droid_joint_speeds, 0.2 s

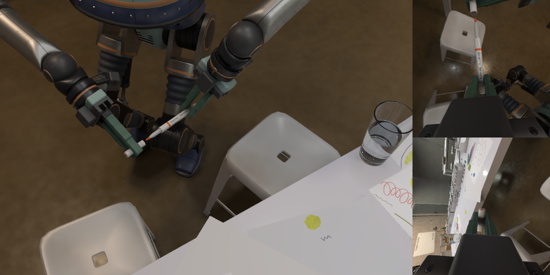R joints 68 -3 -90 70 -114 21 -93, 478 262 95, 26 85 -46, -2 -47 -88, 12. L joints 29 104 -52 128 108 -42 -2, 324 313 82, 24 -43 -87, -35 -88 33, 12. Torso joints 280. Camera 856 593 823, -53 -23 -82, -41 91 0

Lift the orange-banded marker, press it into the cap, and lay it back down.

[0.00, 0.00, 0.00, 0.00, 0.00, 0.00, 0.00, 1.00, -0.01, -0.02, 0.02, 0.00, -0.03, -0.01, 0.04, 1.00, 0.000]
